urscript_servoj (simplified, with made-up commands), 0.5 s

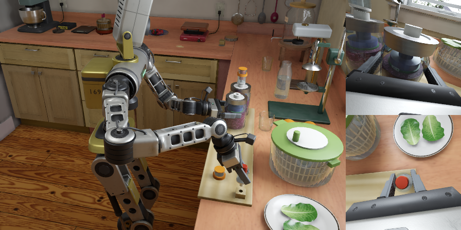R joints 86 78 -88 109 -111 61 38, 501 -380 1011, 54 -2 -84, -3 -100 0, 37. L joints 22 16 -56 114 -49 -75 -114, 504 76 1008, 99 14 -8, 14 -99 0, 100. Torso joints 447. Base. Camera 333 -1221 1703, -7 87 -49, 100 9 0
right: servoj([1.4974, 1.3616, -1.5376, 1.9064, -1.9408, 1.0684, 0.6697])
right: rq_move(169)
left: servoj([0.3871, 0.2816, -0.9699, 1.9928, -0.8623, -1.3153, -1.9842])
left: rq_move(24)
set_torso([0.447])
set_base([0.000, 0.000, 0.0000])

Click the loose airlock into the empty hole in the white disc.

right: servoj([1.6627, 1.1926, -1.5115, 1.9740, -1.8356, 1.2436, 0.6928])
right: rq_move(192)
left: servoj([0.3862, 0.2796, -0.9672, 1.9937, -0.8582, -1.3161, -1.9891])
left: rq_move(47)
set_base([0.000, 0.000, 0.0001])
